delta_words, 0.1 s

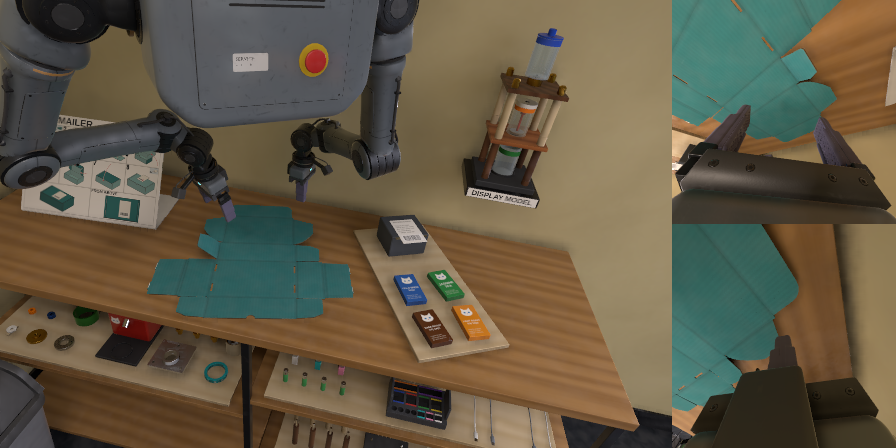R -35 748 1211, 0 100 1, 37 -1 93, 0. L -246 666 995, 16 95 28, -72 -8 69, 90. Base. Camera 836, 6 57 82, 99 -10 0

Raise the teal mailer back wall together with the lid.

R right 0 open 1 L right 4 down 23 away 3 tipnear 2 ccw 18 tipright 1 B500500500
